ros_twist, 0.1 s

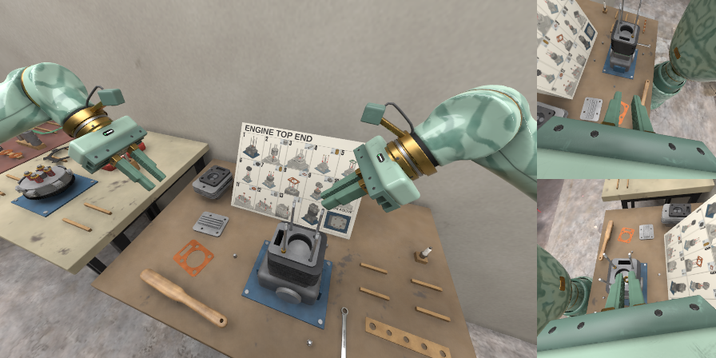R 426 -109 304, 8 67 -74, 99 -11 2, 9. L 480 230 302, -22 -63 -74, -94 33 0, 19. Base. Head 0 41. Camera 181 0 568, 75 0 -66, 0 -100 0

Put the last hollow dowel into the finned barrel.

right_twist: {linear: {x: -0.001, y: 0.000, z: -0.012}, angular: {x: 0.00, y: 0.00, z: 0.00}}
right_gripper: {position: 0.000}
left_twist: {linear: {x: 0.000, y: 0.000, z: 0.000}, angular: {x: 0.00, y: 0.00, z: 0.00}}
left_gripper: {position: 0.019}
cmd_vel: {linear: {x: 0.000, y: 0.000}, angular: {z: 0.00}}
head: {pan: 0.00, tilt: 0.00}
